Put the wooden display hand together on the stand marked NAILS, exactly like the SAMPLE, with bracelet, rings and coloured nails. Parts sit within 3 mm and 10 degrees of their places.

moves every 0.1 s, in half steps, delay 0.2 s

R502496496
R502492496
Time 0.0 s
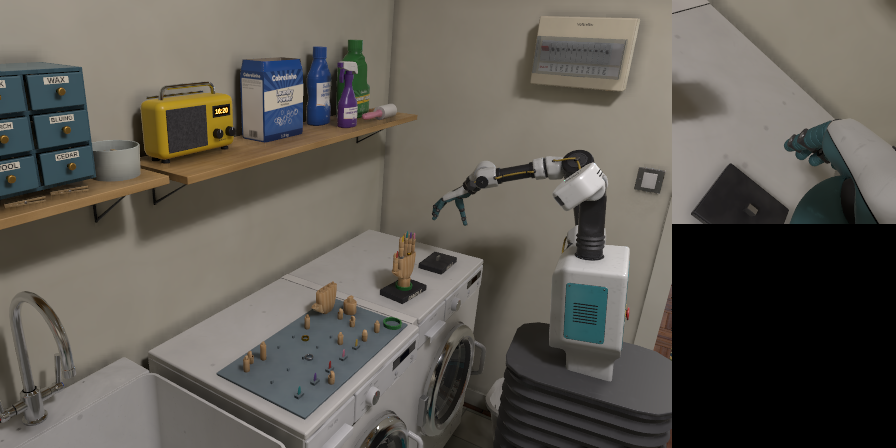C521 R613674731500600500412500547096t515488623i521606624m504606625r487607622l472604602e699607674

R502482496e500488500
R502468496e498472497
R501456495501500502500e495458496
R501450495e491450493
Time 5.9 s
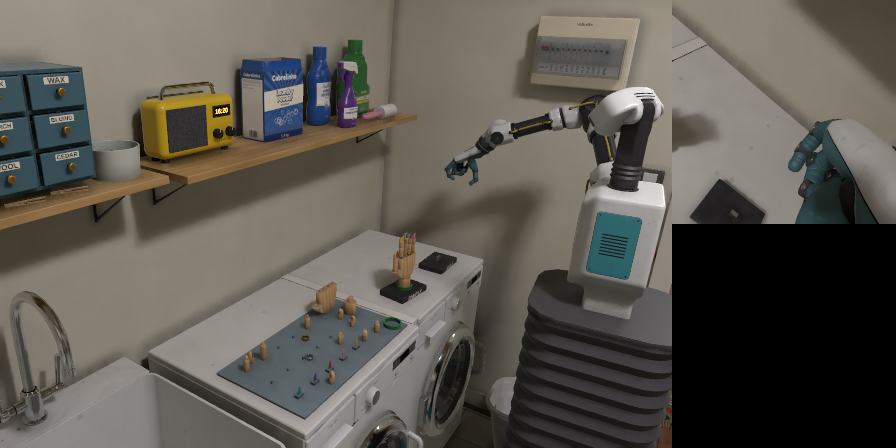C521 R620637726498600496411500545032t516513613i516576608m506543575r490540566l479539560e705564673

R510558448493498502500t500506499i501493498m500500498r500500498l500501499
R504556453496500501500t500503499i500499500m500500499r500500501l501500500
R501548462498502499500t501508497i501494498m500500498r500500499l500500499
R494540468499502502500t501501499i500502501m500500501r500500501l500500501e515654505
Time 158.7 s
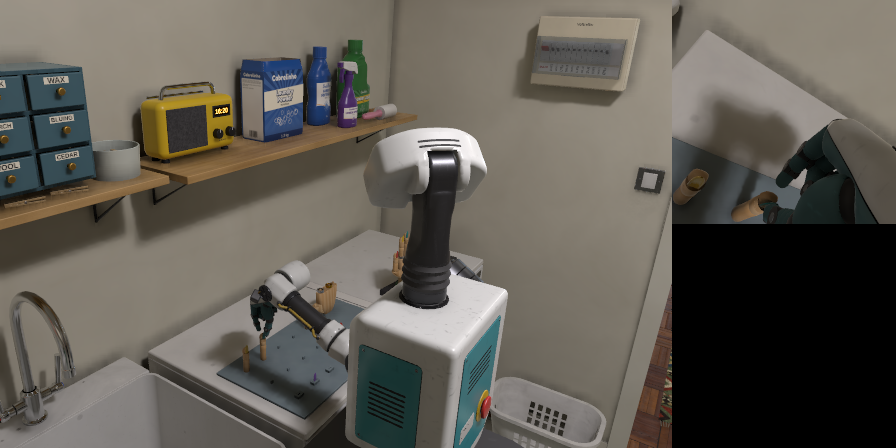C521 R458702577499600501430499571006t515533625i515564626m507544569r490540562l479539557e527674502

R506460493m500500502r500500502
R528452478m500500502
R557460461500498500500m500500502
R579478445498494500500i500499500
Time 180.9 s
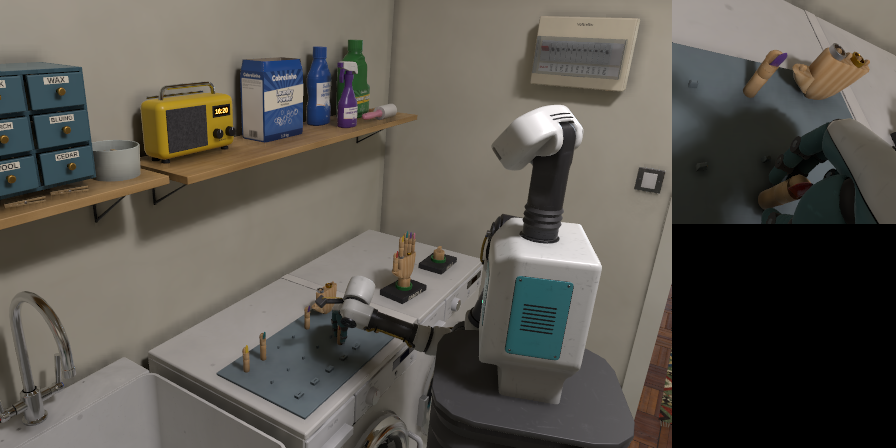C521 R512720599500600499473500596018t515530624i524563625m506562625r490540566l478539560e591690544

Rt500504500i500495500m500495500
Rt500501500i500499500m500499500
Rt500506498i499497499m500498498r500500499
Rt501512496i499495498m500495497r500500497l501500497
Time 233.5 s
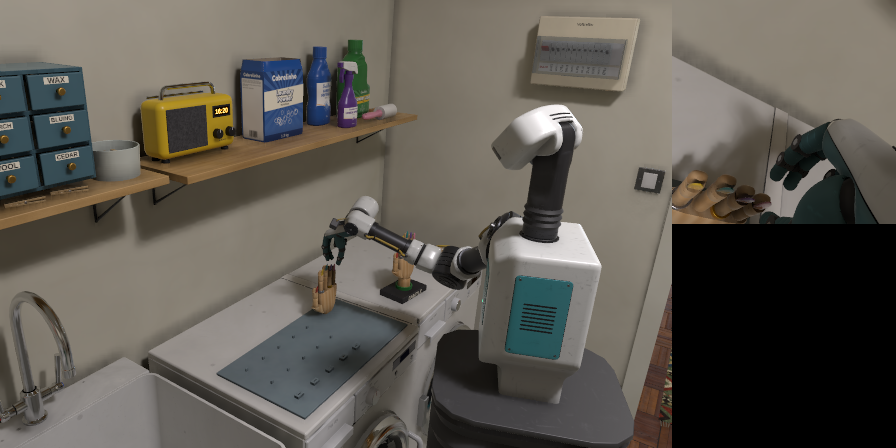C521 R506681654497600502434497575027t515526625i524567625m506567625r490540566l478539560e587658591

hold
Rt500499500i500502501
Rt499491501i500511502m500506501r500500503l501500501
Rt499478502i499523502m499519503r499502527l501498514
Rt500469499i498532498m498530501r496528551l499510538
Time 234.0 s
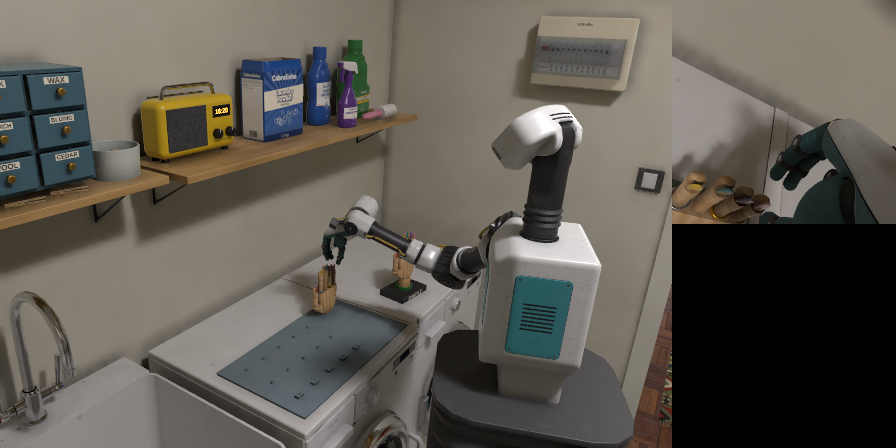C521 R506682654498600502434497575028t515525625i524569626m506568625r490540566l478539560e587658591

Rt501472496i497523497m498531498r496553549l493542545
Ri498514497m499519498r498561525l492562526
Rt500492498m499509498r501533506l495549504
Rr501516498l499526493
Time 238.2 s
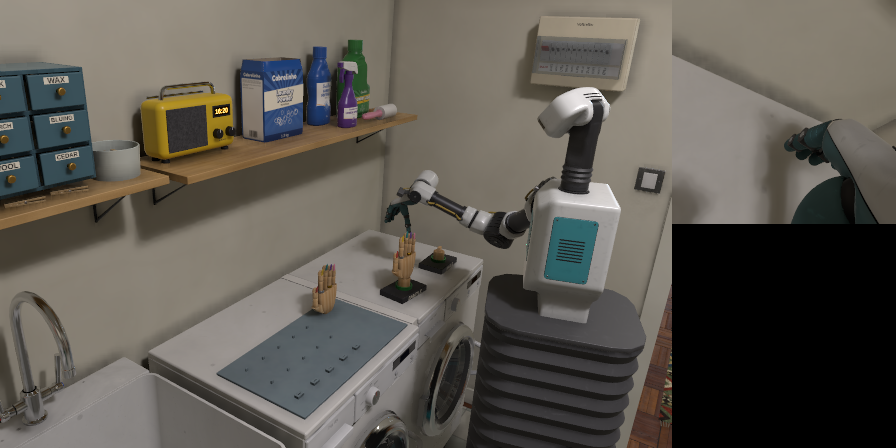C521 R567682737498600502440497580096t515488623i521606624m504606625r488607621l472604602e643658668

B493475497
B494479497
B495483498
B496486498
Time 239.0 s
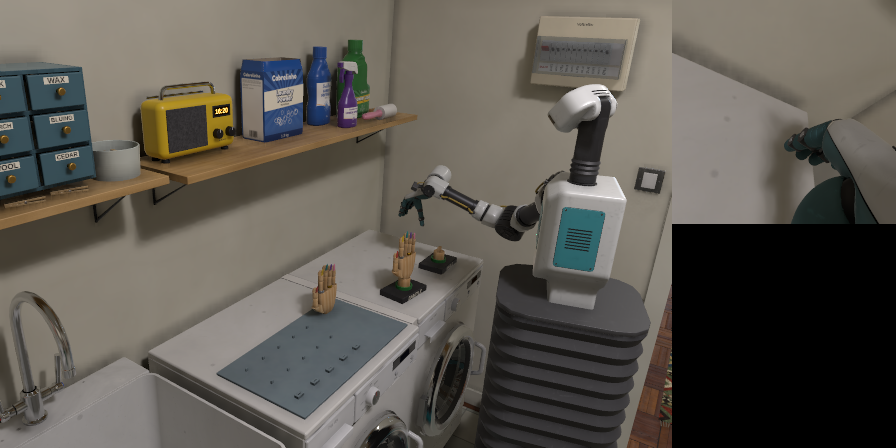C521 R581681754498600502442497581096t515488623i521606624m504606625r488607621l472604602e656658684

hold
hold
hold
hold
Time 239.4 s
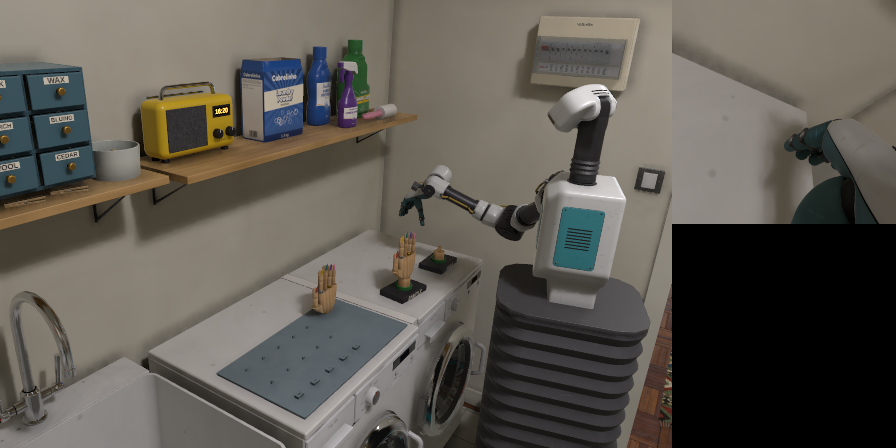C521 R581681754498600502442497581096t515488623i521606624m504606625r488607621l472604602e657658684

hold
hold
hold
hold
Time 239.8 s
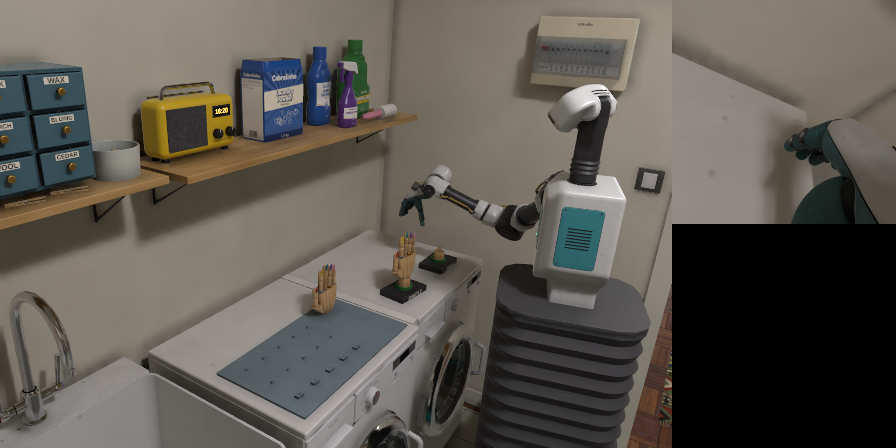C521 R581682754498600502442497581096t515488623i521606624m504606625r488607621l472604602e657658684

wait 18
R492486485499498502500t500517501i500485501m500488500r500488500l501492504
R482476470497496505500
R464474449495492509500t500515501i500488500m500488500r500488500
R451480430492490511500t500513500i500489500m500488500r500488500l500495502
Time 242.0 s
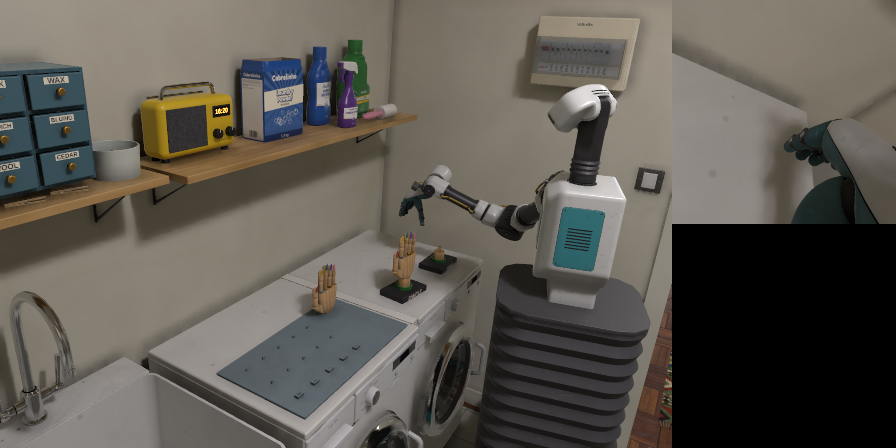C521 R581681754498600502441497581095t515492624i521601625m504603625r488604622l472602603e656658684

R444484419489488512500t500507500i500488500m500488500r500488500l500486503
R440488417488488514500t500505500i500495500m500488500r499488500
R440492417488488514500t500504500i500496500m500495500r499495500l500491501
R442494418488488514500m500496500r500496500l500496500
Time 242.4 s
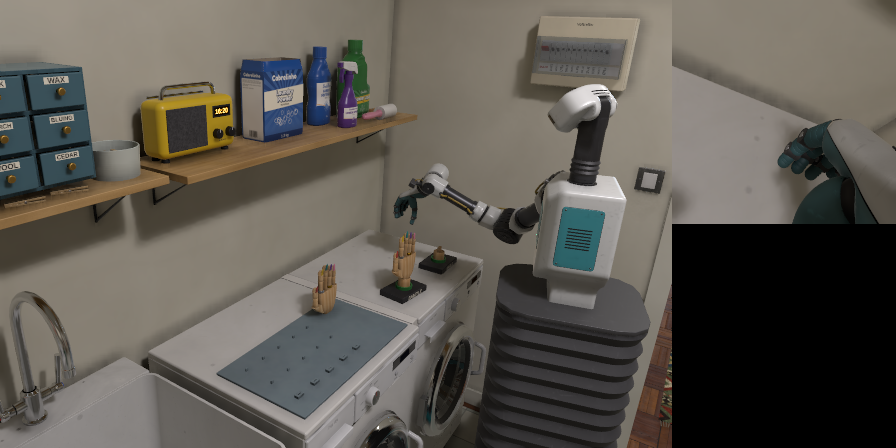C521 R571677741490599496436497577058t515511624i521582626m504586625r488586622l473591608e654661682

R442496418488486514500t500499500i500499500m501500500
R440498417488486514500t500503500i500498500m500498500
R442500418488488514500t500499500i500499500m499500500
R442500418487488511500t500506500i500497500m500498500
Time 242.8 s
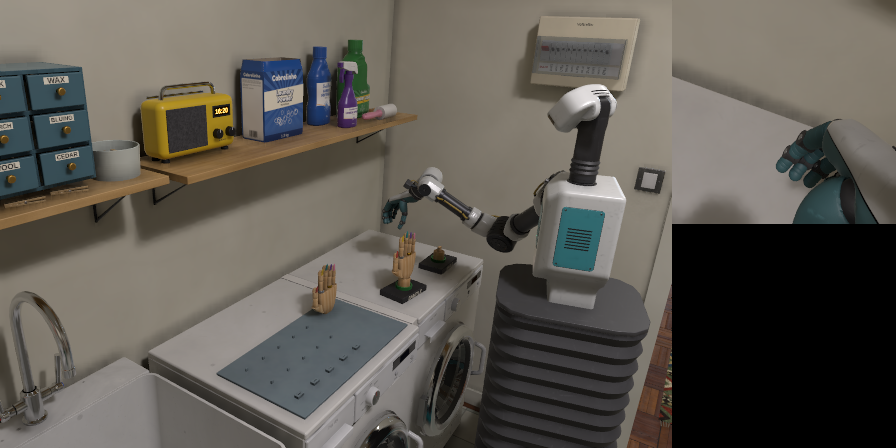C521 R558676723481597486430496571050t515514624i521579626m504579625r488579622l473581609e647666675

R442500418487488511500t500501500i500500499m500499500
R440502417487488511500i500501500
R442504418487488511500i500501500
R442504418486486513500
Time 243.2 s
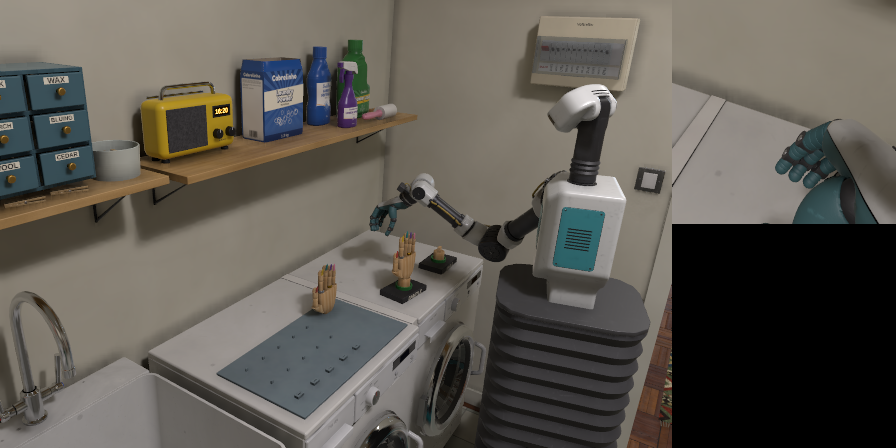C521 R545677706475594476424496565045t515517624i521577625m504578625r488579622l473581609e638671666

R440504417486486513500
R441506420485488510500
R441508420485488510500
R441510420485488510500
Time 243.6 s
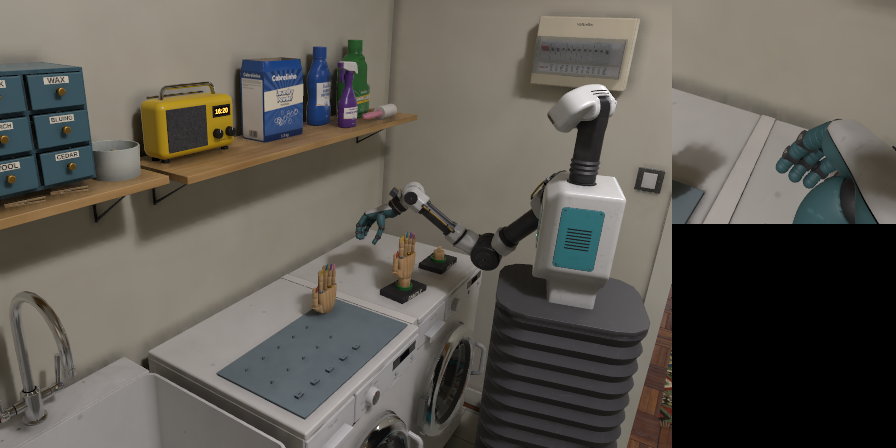C521 R532678689470588464418496558047t515516624i521578625m504578625r488579622l473581609e629674656

R440512417485488510500
R442514418486488508500
R443516421486488508500
R441522420485488510500
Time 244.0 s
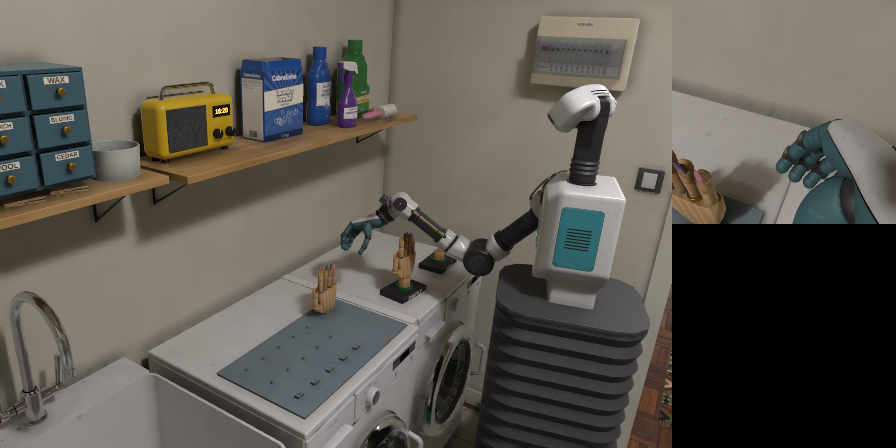C521 R519681672468581452414496551047t515516624i521578625m504578625r488579622l473581609e621674645

R442526423486490508500
R450532429487490507500
R465534447490492506500
R481530472
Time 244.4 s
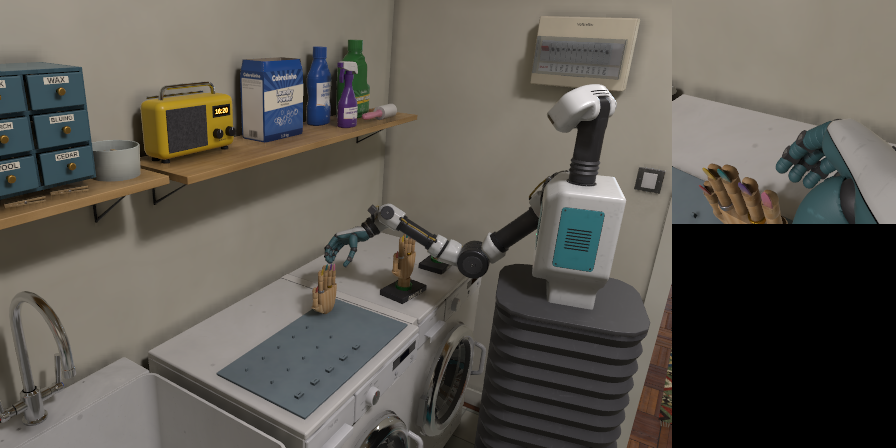C521 R507686655468574441410496543047t515516624i521578625m504578625r488579622l473581609e614672637

R495520488497500501500
R500508496
hold
hold
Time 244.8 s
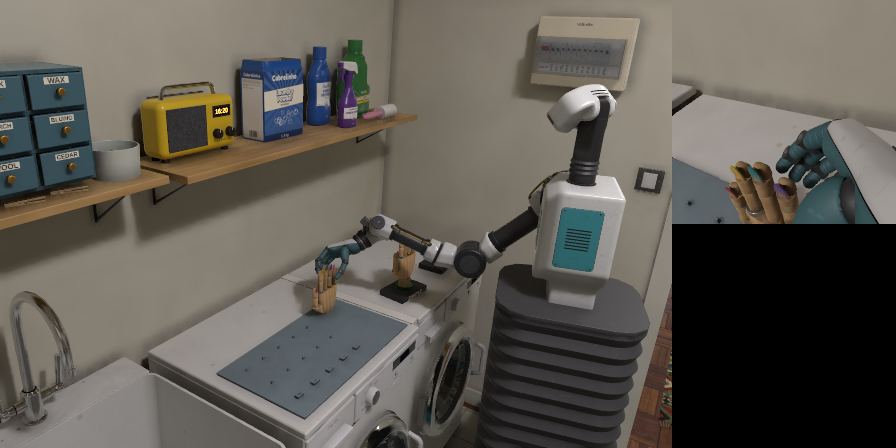C521 R501692648468570436409496540047t515516624i521578625m504578625r488579622l473581609e611670634

hold
R500506496
R499520497502502501500
R499536497
R502546496500502500500
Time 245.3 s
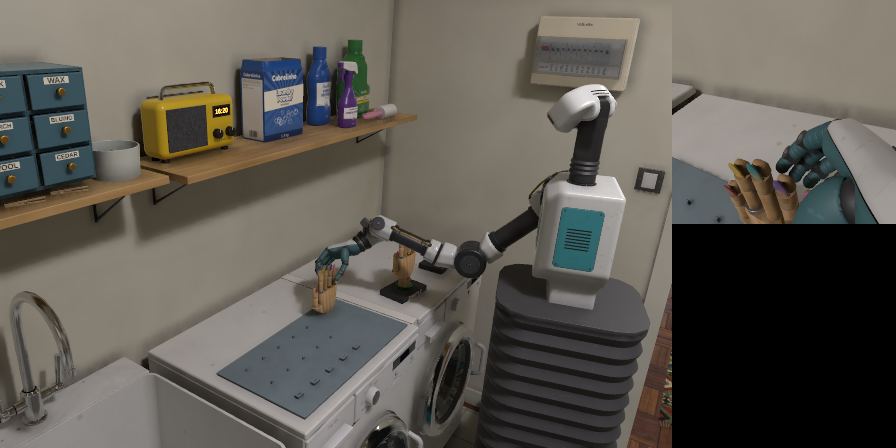C521 R501694648468570436409496540047t515516624i521578625m504578625r488579622l473581609e611670634

R502548496
R501542498
R501530498
R501522498
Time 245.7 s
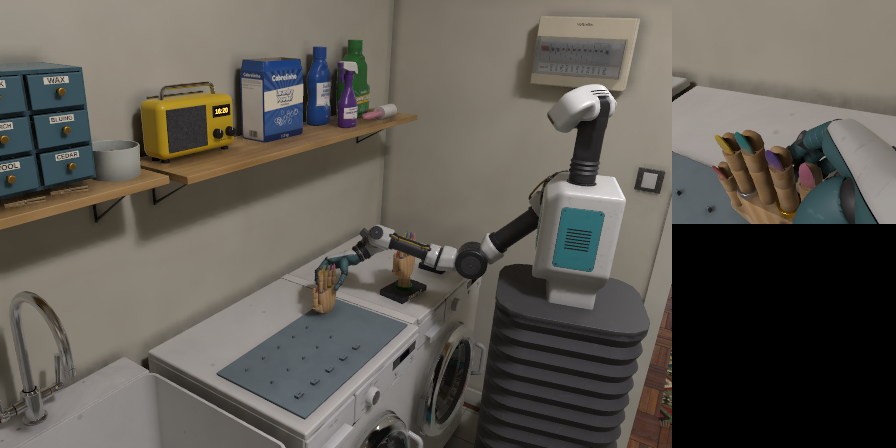C521 R501703648468570436409496542047t515516624i521578625m504578625r488579622l473581609e612671634

hold
R501500498
hold
Rt500512500i500488500m500488500r500488500l500487500
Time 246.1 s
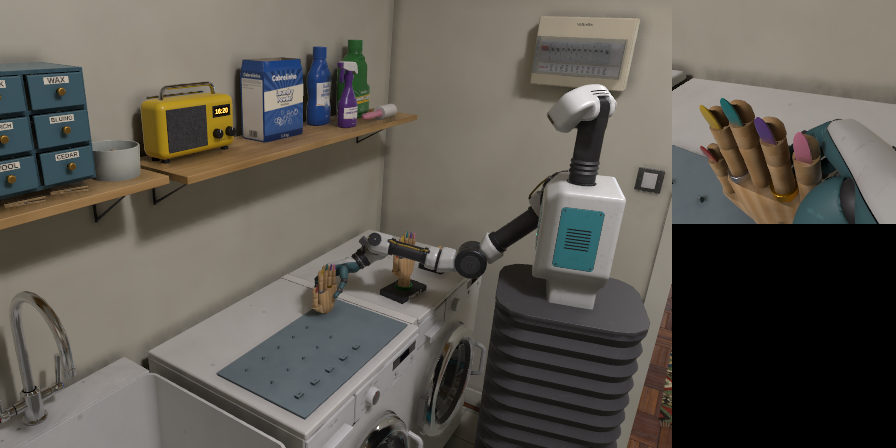C521 R501709648467570436409496542047t515516624i521578625m504578625r488579622l473581609e611670634

hold
Rt500512500i500488500m500488500r500488500l500488500
Rt500504500i500497500m500495500r500495500
Rt500504499i500497499m500499499r500495500l500496500
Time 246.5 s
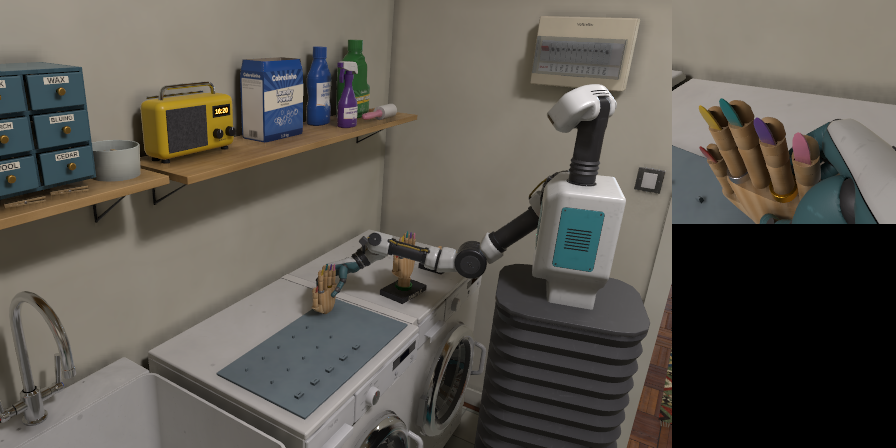C521 R501709648467570436409495542026t515526625i521567626m504566625r488567622l472568609e611670634

R502498496t502517495i500491497m500497498
Rt503528490i499485495m501494497
Rt503530488i499483494m501492497r500495498l500499500
Rt503530488i499481494m500490497r500494498l500498500
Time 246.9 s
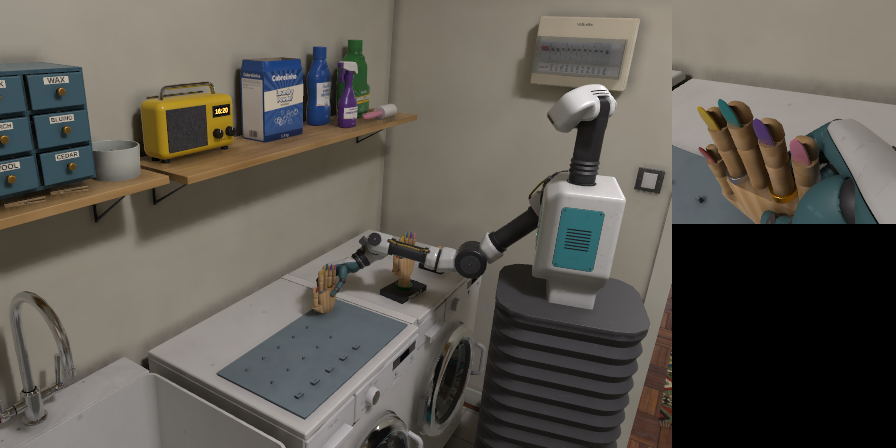C521 R501709648467570436409495542023t515528624i521567625m504566625r488563622l472564609e611670634

Rm500490497l500498500
hold
Rt502529489m501491497
Rt502527490i500483495r501496499
Rt501525490i500484495m500492497
Rt501524491i500485495m500493497
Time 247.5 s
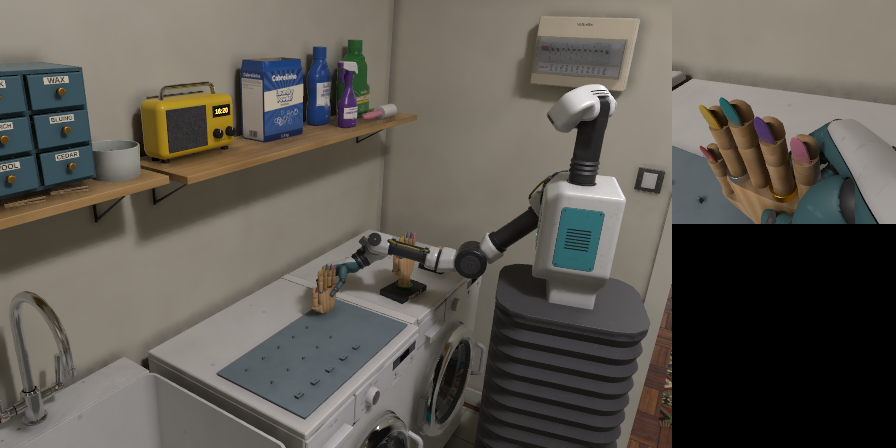C521 R501709648467570436409495542022t516529624i520566625m504565625r487563622l472562609e611670634

R502496496t501522493i499486496m500493498
R502488496
R502478496
R502466496
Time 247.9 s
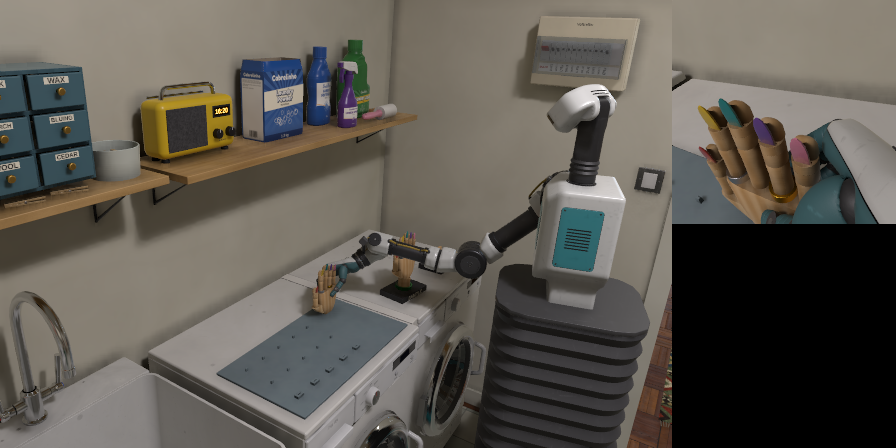C521 R501709648467570436409495542023t515528624i521566625m504565625r488563622l472562609e611671634

R502460496
R501448498t501521493i500488497m501494498
R504438502
R515432518
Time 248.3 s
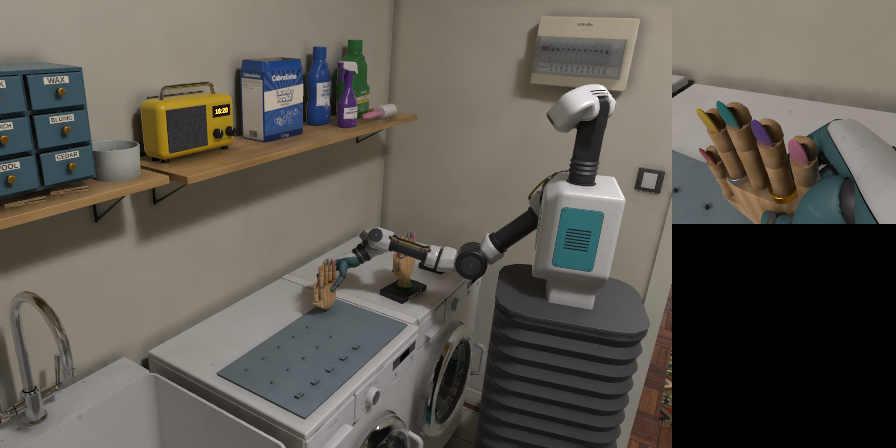C521 R501703648467570436409496542023t515528624i520566625m504564625r488562622l472562609e612671633

R530440537
R545450556
R553462565t501520494m500495498r500497499
R558472568
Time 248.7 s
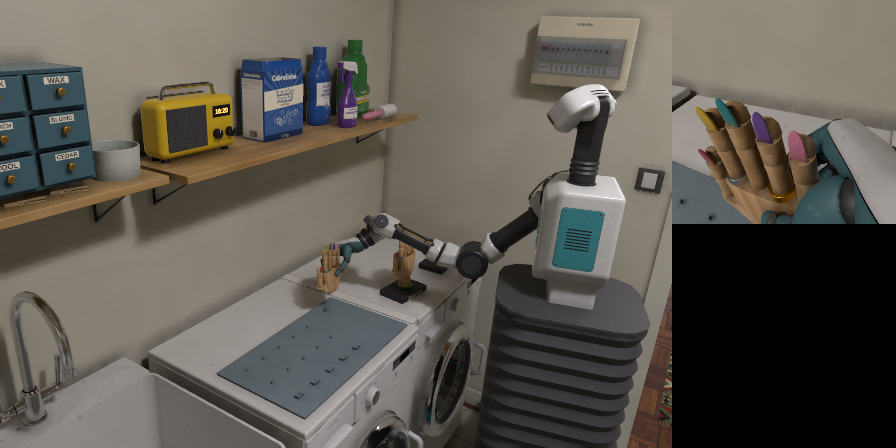C521 R505691653467570437409495542023t515528624i521566626m504565625r488562622l472562609e613671636

R560476569
R560478569
R563480568
R564482567t501519494
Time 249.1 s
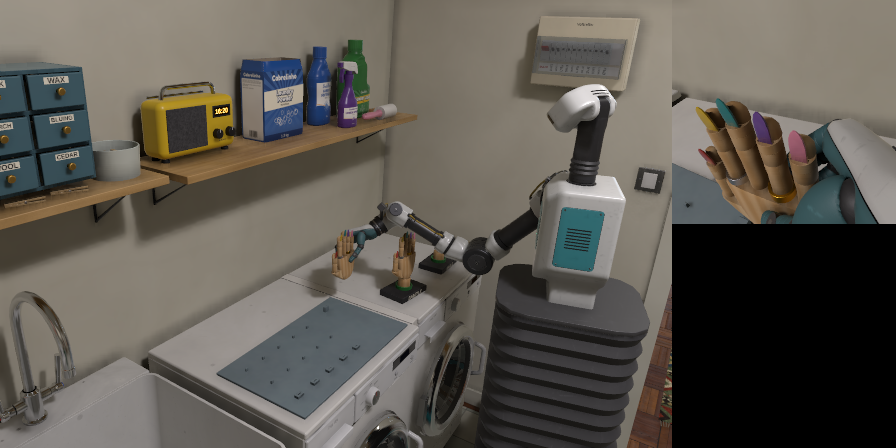C521 R517686668467570437409495542023t515528624i521566626m504565625r487562622l472562609e622673648

R564484567
R564484567
R565486565
R568486564
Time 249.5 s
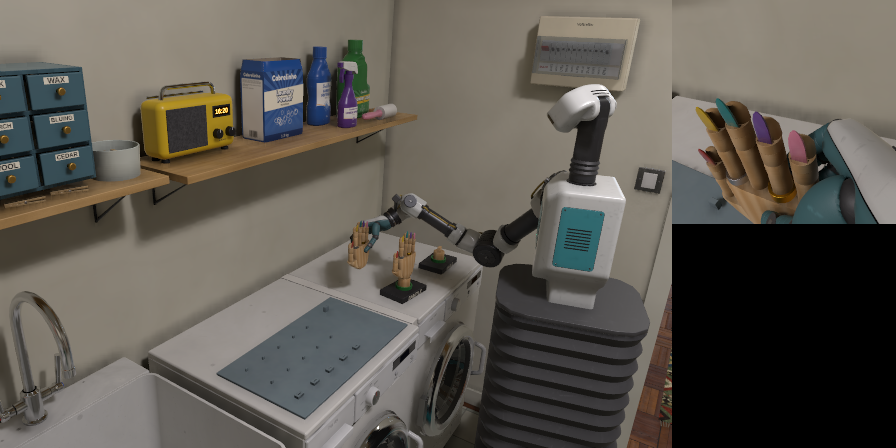C521 R530683683467570437409495542023t515528624i521566626m504565625r487562622l472562609e634672661

R570488563
R570488563
R569488562
R569490561
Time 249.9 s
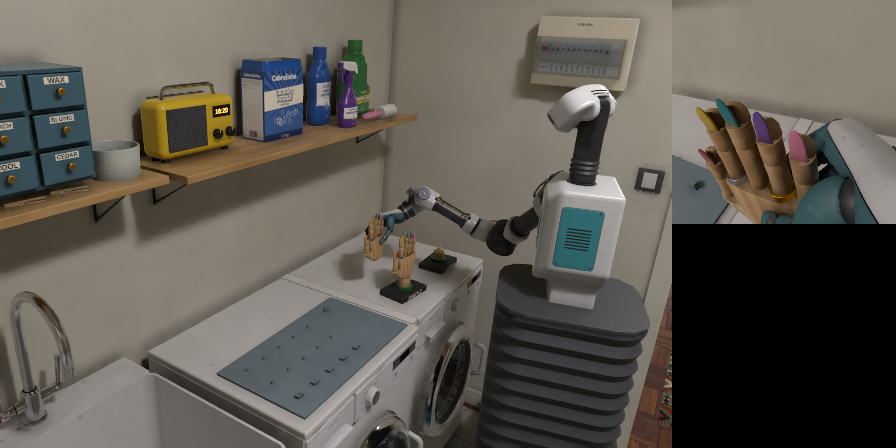C521 R544681697467570436409495542023t515528624i521566626m504565625r487562622l472562609e648668674

R570490559
R575492559
R575492559
R576494557
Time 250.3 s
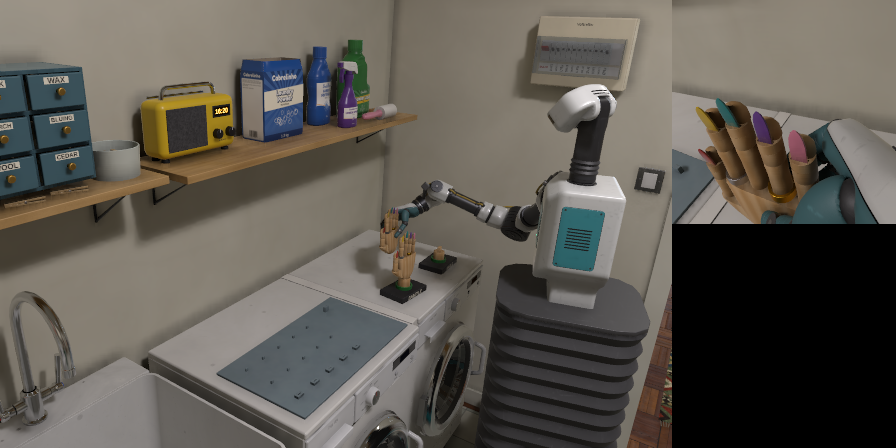C521 R559680710467570436409495542023t515528624i521566626m504565625r487562622l472562609e661659684

R575494555
R576496553
R574496552
R576496553
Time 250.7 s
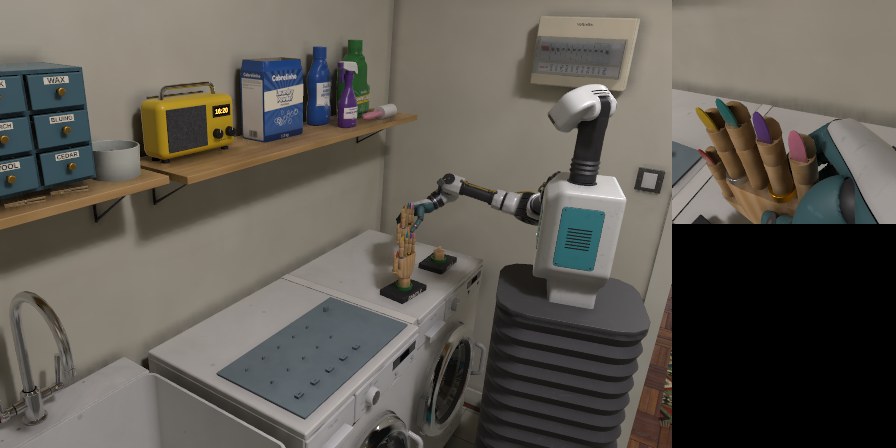C521 R574680723467570436409495542023t515528624i521566626m504565625r487562622l472562609e673647691

R577498551
R578502549500502500500
R581506548
R580508546501500498500
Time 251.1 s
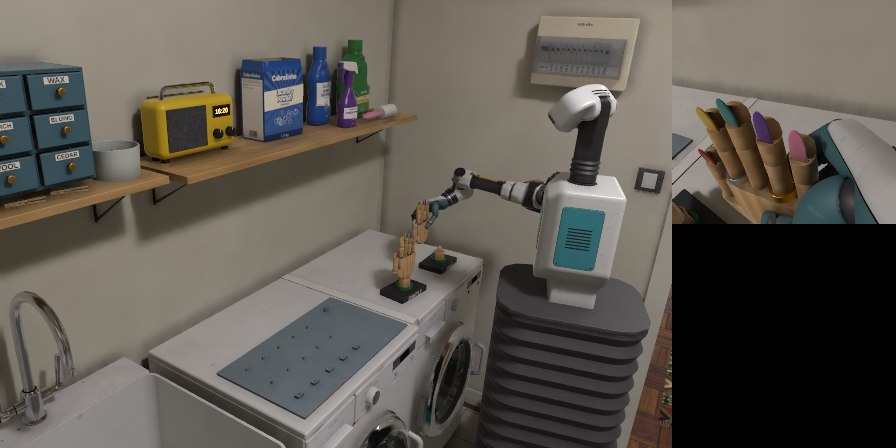C521 R590680734467570437409495542023t515528624i521566626m504565625r487562622l472562609e679638694

R573510542
R556516531
R541520518
R522520505
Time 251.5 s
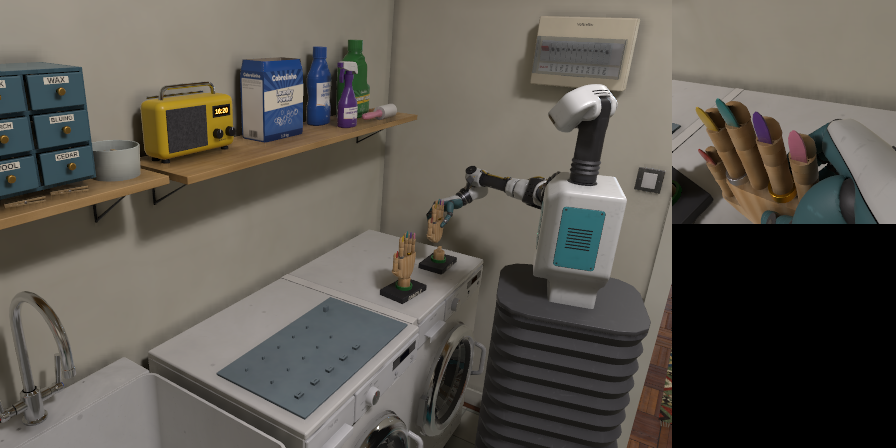C521 R606683745467570437410495543023t515528624i521566626m504565625r487562622l472562609e679635695

R508516498
R502508492
R502500492
hold
